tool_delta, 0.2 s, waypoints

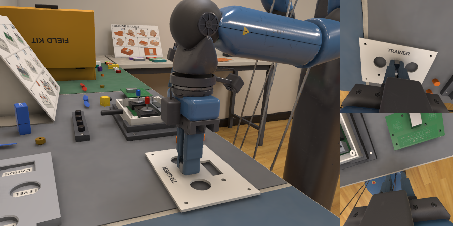R 19 180 885, -24 97 -6, -26 0 96, 25. L 37 216 404, 0 100 0, -35 0 94, 11. Base. Camera 238, 1 30 95, 100 -3 0

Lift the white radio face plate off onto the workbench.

R500500500 L500500503500500500515 B500500500
